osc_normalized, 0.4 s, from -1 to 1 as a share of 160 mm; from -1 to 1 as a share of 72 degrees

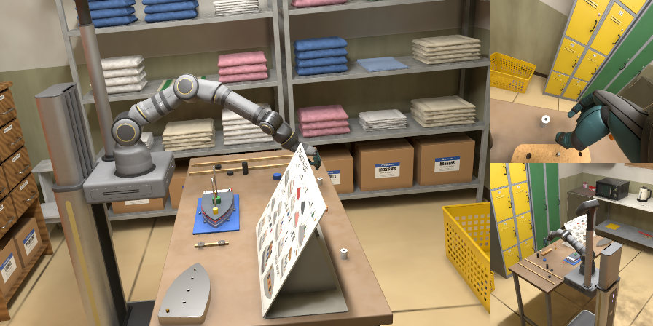R 689 -80 83, 14 28 -95, 89 -46 0, 19, tips 13 17 104, 13 61 105, 5 36 63. Base. Camera 505 -1649 728, -2 93 -36, 100 -1 -9

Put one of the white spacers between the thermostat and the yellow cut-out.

[0.070, 0.058, -0.092, 0.007, -0.003, -0.005, 0.53, 0.000, 0.000, 0.000, 0.000, 0.000, 0.000, 0.000, 0.000, 0.000, 0.000, 0.000, 0.000]
